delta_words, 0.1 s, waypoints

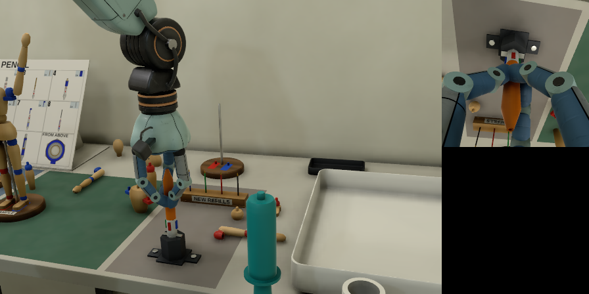R -105 328 692, -1 100 -1, -77 0 64, 5, tips 0 -11 146, 5 -5 143, -5 13 142. Base. Camera 1202, -1 33 94, 100 4 0

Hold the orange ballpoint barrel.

R right 4 up 1 away 7 tipaway 1 ccw 38 open 11t500524484i474493479m515482485 B500500500
